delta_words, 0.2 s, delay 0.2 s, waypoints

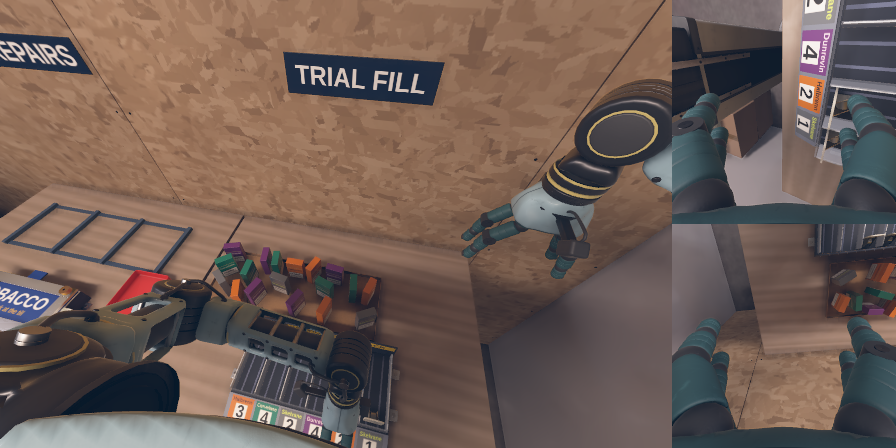R 288 342 238, 0 100 0, -95 0 30, 112, tips 19 -66 131, 19 66 131, -19 66 131, -19 -66 131. L 1 656 19, -9 92 -38, 20 40 90, 112, tips 19 66 131, 19 -66 131, -19 -66 131, -19 67 131. Base. Head 17 49. Camera 785, 0 75 66, 100 0 0

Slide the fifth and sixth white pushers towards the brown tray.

R right 0 tipaway 0 L right 35 down 22 near 47 tipaway 0t499501500r500500500 B500500500 E498500
